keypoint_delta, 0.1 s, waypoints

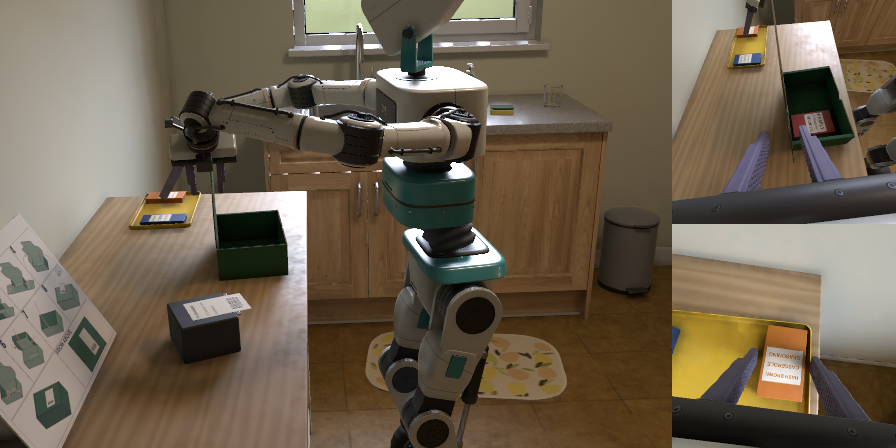R -525 692 2193, -50 86 -1, -2 0 100, 79. L -288 489 1567, -11 77 63, 99 0 17, 45. Base. Camera 727, -1 35 94, 100 2 0

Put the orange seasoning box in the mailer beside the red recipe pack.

R500504500500500504500500495 L499500500502501499502501500 B500500500
